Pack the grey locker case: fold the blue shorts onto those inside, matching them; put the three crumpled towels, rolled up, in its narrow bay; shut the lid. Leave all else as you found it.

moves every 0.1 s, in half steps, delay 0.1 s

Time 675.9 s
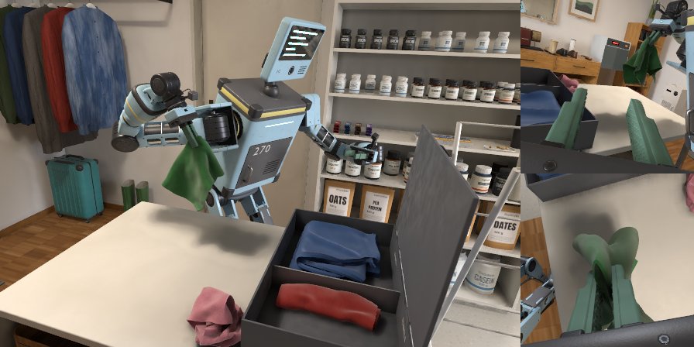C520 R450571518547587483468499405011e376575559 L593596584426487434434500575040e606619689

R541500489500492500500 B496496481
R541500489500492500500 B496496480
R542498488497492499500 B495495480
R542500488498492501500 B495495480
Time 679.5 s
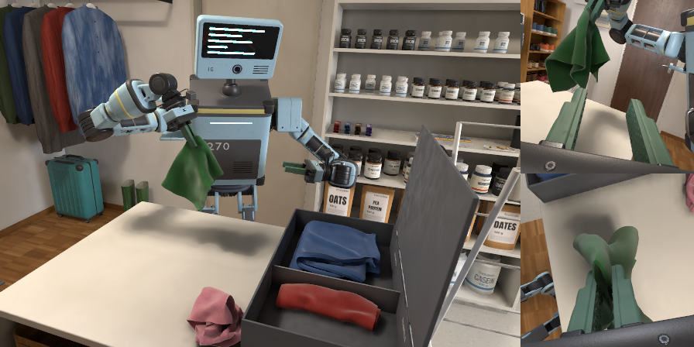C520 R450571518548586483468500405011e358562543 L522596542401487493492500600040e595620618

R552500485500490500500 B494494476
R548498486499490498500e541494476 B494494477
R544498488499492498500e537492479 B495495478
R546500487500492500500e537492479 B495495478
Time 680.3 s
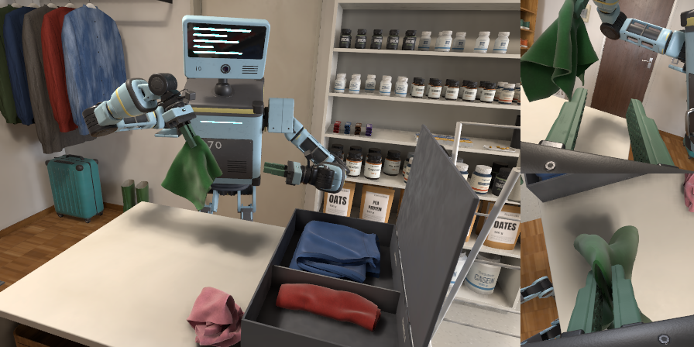C520 R449571518547587483467499405011e358560551 L504596539401487506506500600040e587620605

R542500488498492501500 B496496479
R542498488498492501500 B496496480
R542500486500492500500 B495496481
R538500488500492500500 B495495481
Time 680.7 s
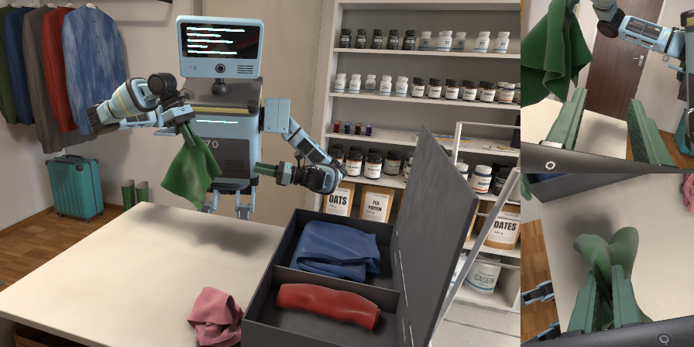C520 R449571518547586483467499406011e359559556 L496596539402487513513500599040e583620599

R537498490500492500500 B496495481
R537500490500492500500 B496496482
R536502488500492500500 B496496483
R537500490497494499500 B496496483
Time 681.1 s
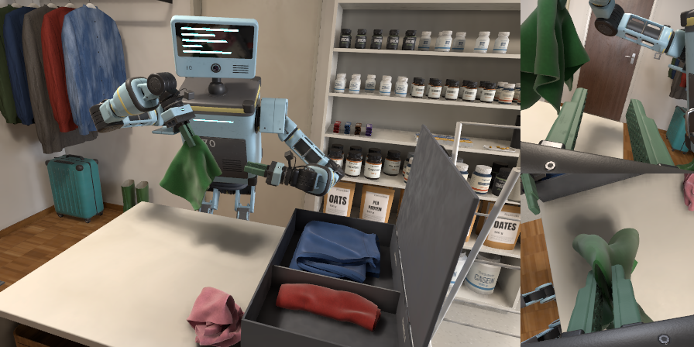C520 R449571518547586483467500406011e361558560 L488595539403487518519500598040e579620594

R533498491497494499500 B496496484
R530498490500494500500 B497497484
R533500491500492500500 B497497485
R532500489498494501500 B497497486
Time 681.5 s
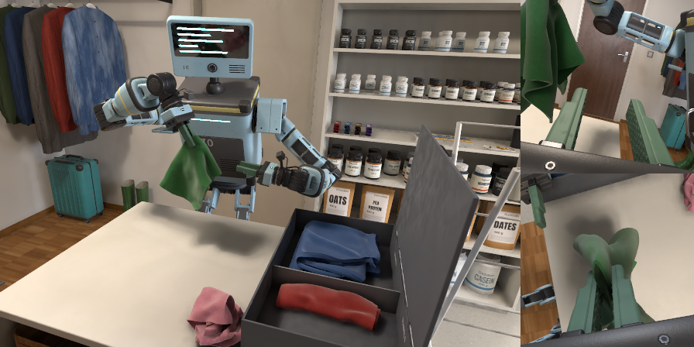C520 R449571518548586483467500406011e363558564 L482595540404487523523500597040e575620590

R529500491498494501500 B497497486
R527498493 B497497486
R525500494500496500500 B497497487
R525500492500494500500 B497497489
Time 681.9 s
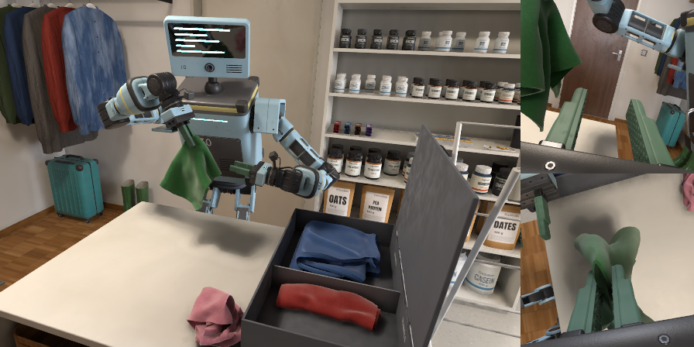C520 R449571518547586483467499406011e364557567 L476595540405487527528500596040e572620586

R523500493500494500500 B497497489
R521498493498496501500 B497497489
R519498494498496501500 B498498490
R519500494500496500500 B498498491
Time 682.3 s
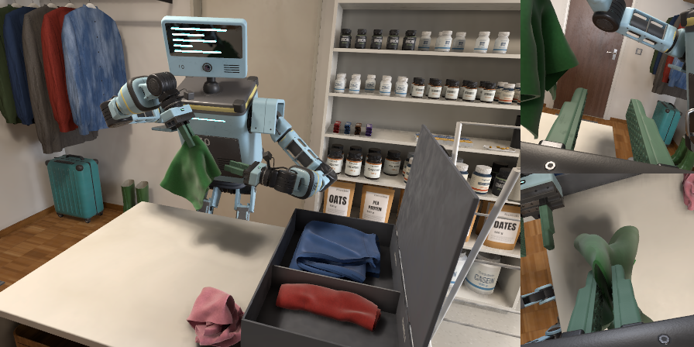C520 R448571518547586483467499406011e366556570 L472596541406487531531500595040e569620584

R519502494500496500500 B498498492
R516500497 B498498493
R514498498499498498500 B499499493
R513498496500496500500 B499499494
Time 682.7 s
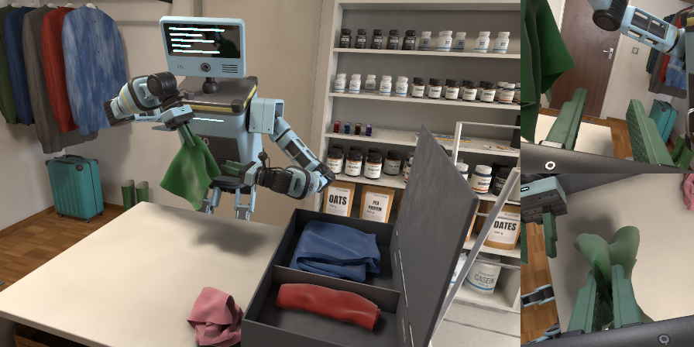C520 R449571518547587483467499406011e367555573 L469596542407487533533500594040e567620582

R511500494 B499499494
R510500497 B499499495
R508500499497498499500 B499499496
R506500498 B499499497
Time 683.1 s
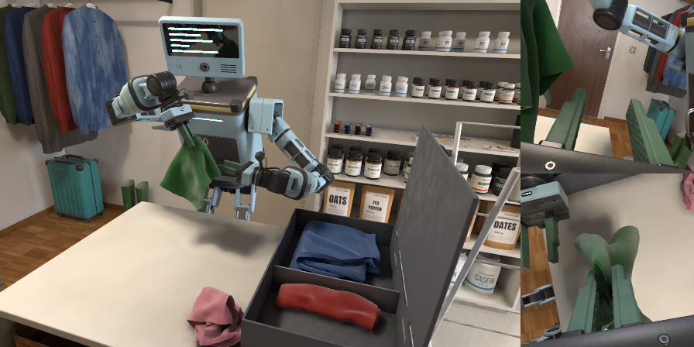C520 R448571518547587483466500406011e368555574 L466596542407487535535500594040e565620580

R504500499500498500500
R504500499 B500499499
hold
hold
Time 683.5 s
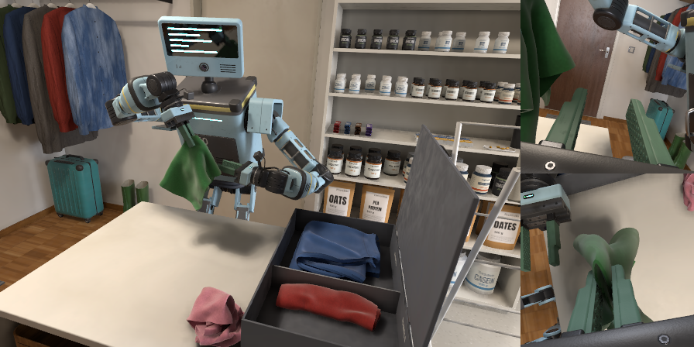C520 R449571518547586483467499406011e369555575 L466596542407487535536500593040e564620580

R500498500
hold
hold
hold
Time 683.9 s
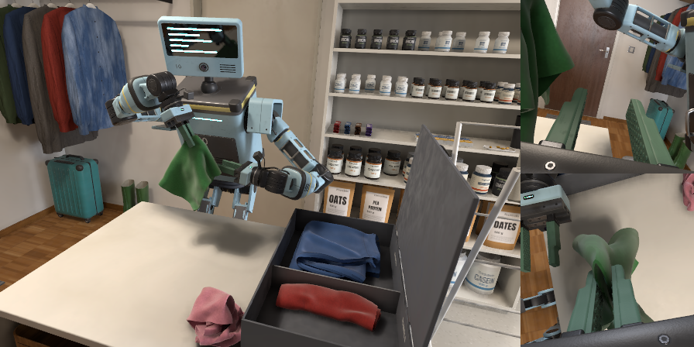C520 R449571518547586483467499406011e369555575 L465596542407487535536500593040e564620580

hold
hold
hold
hold
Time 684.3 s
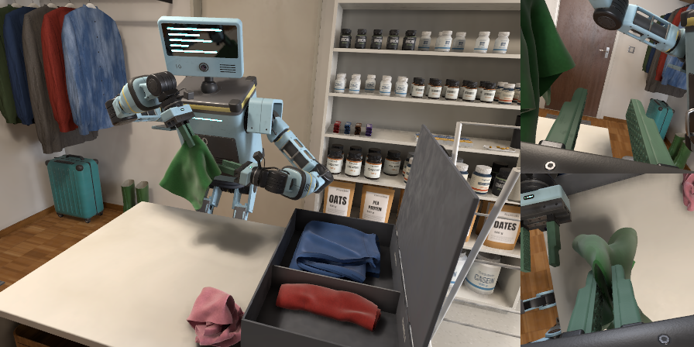C520 R449571518547586483467499406011e369555575 L465596542407487535536500593040e564620580

hold
hold
hold
R500496500 L500496500
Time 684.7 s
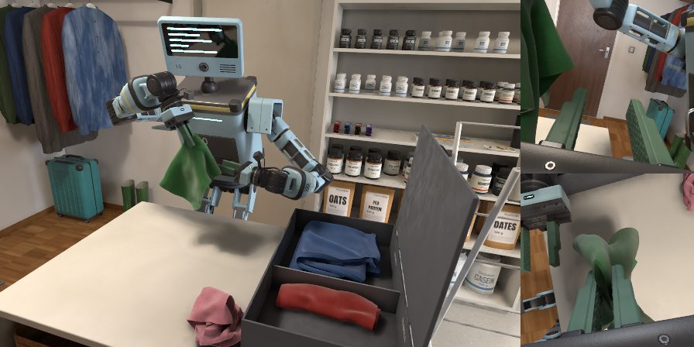C520 R449571518547586483467499406011e369555575 L465596542407487535536500593040e564620580

R501480502498500501500e502480506 L500482500498500501500e490496503
R501460504e504456513 L501462502e484484508
R501442504496500501500e508440518 L501448502498500501500e482470508
R501442504e513438521 L501444502498500501500e481466506
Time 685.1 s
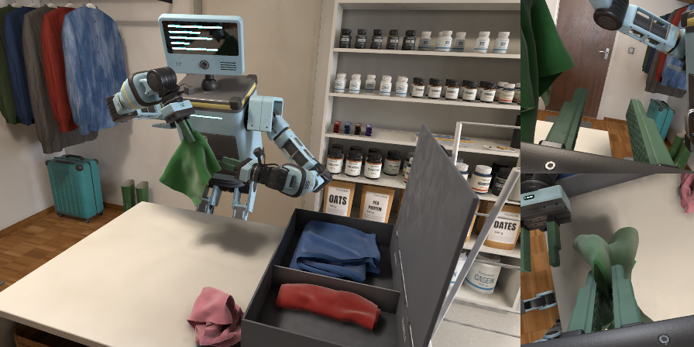C520 R449565519547586482467498406011e369550576 L465591542407487535536501593040e563618581

R501448502498498501500e516440522 L501446502e483464506
R500458500e516448522 L500458500e486464509
R499472498500500500500e518458523 L500470500e485466511
R499490496502500499500e521466525 L499484498502500499500e482470516
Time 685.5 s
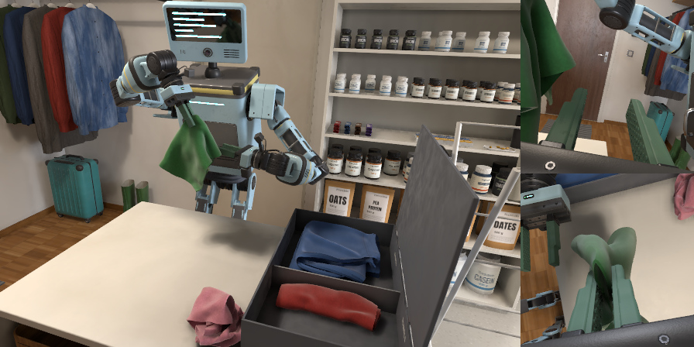C520 R449553519547586481467497406011e373537581 L466579542407487535535502593040e559610582

R498508492504500499500 L499504498504500499500e487486513
L497510499504500499500e493500504
R497512497 L497508499
hold
